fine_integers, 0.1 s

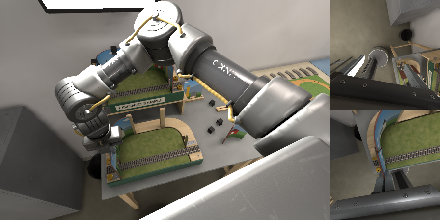R 419 56 215, 0 0 -100, -16 -99 0, 3. L 331 400 498, 0 -1 -100, 82 -57 0, 110. Base. Head -23 52. Camera 119 -29 767, 57 -24 -79, -39 -92 0
41872,5588,21497,31291,-2448,-29,303,33084,40027,49754,27815,14496,-31,11000,0,0,0,-4026,9069

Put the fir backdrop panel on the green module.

41991,5896,21298,31294,-2451,-21,0,33072,40046,49751,27808,14492,-13,11000,-1,0,-1,-4012,9069
